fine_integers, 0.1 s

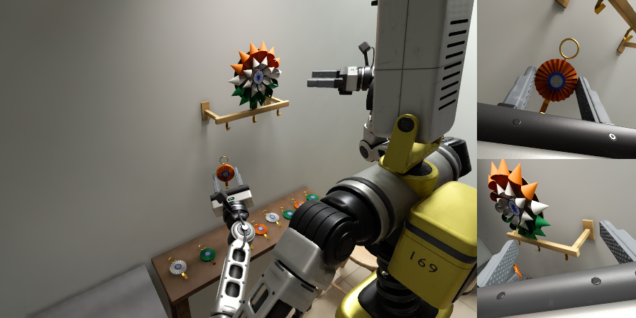R 417 -126 592, 80 60 -7, 60 -80 -2, 110. L 441 183 344, 90 -34 26, -41 -88 23, 54. Camera -161 530 801, 72 -47 -50, -55 -83 -1
41677,-12568,59246,-19251,-6227,-17858,11000,44108,18274,34384,16595,-1016,20780,5382

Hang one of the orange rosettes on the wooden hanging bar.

41661,-12587,59246,-19243,-6225,-17857,11000,44398,16754,37236,16609,31,22446,5043
